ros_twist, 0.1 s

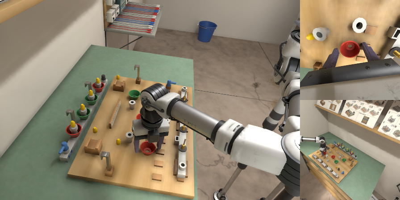R 659 158 48, 0 0 -100, -92 -39 0, 69. Base. Camera 638 628 652, 5 -77 -64, -99 -14 9

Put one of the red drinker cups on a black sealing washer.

twist: {linear: {x: 0.000, y: 0.000, z: 0.000}, angular: {x: 0.00, y: 0.00, z: 0.00}}
gripper: {position: 0.044}
cmd_vel: {linear: {x: 0.000, y: 0.000}, angular: {z: 0.00}}
